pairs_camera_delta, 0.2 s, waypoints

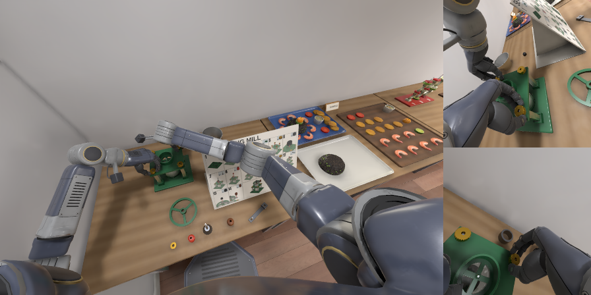R -214 -5 707, 0 62 79, -18 -77 61, 17, tips 14 28 124, 24 59 125, 6 62 125, -10 40 61, -21 40 55. L -294 98 627, -1 62 78, -73 53 -43, 17, tips 16 -30 125, 24 -62 125, 6 -62 125, -10 -41 58, -21 -41 53. Base. Camera 690, 0 -62 -79

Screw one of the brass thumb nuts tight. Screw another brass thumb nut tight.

R: position x=-1 y=-1 z=+1 rotation rx=-0.1 ry=+14.6 rz=+18.4 grip=-15 thumb thumb_x=+2 thumb_y=+16 thumb_z=-5 index index_x=-2 index_y=-8 index_z=-3 middle middle_x=-1 middle_y=-10 middle_z=-4 ring ring_x=+0 ring_y=+0 ring_z=-2 little little_x=+0 little_y=+0 little_z=-2 | L: position x=+1 y=+0 z=+0 rotation rx=-0.1 ry=+14.6 rz=+17.7 grip=-15 thumb thumb_x=+0 thumb_y=-17 thumb_z=-5 index index_x=-2 index_y=+8 index_z=-2 middle middle_x=+0 middle_y=+8 middle_z=-3 ring ring_x=+0 ring_y=+0 ring_z=-1 little little_x=+0 little_y=-1 little_z=-1 | base forward=+0 left=+0 turn_left=+0.0
